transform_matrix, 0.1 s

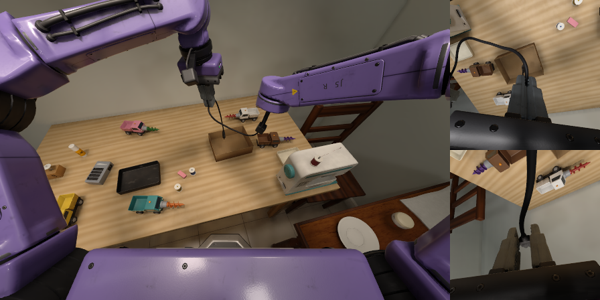R 569 -169 1111, 69 -25 -68, 31 95 -4, 20. L 494 47 1184, 6 -11 -99, 26 96 -9, 4. Base. Head 0 55. Camera 122 0 1463, 57 0 -82, 0 -100 0
right matrix: -0.658 0.311 0.686 0.569 0.184 0.950 -0.254 -0.169 -0.730 -0.041 -0.682 1.111; gripper: 0.020
left matrix: -0.965 0.255 0.060 0.494 0.248 0.962 -0.113 0.047 -0.087 -0.094 -0.992 1.184; gripper: 0.004
base: 0.000 0.000 0.000
head: 0.002 0.959

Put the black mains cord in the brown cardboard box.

right matrix: -0.661 0.142 0.737 0.594 0.062 0.989 -0.135 -0.175 -0.748 -0.043 -0.662 1.121; gripper: 0.000
left matrix: -0.911 0.406 0.073 0.501 0.391 0.907 -0.158 0.014 -0.130 -0.115 -0.985 1.184; gripper: 0.000
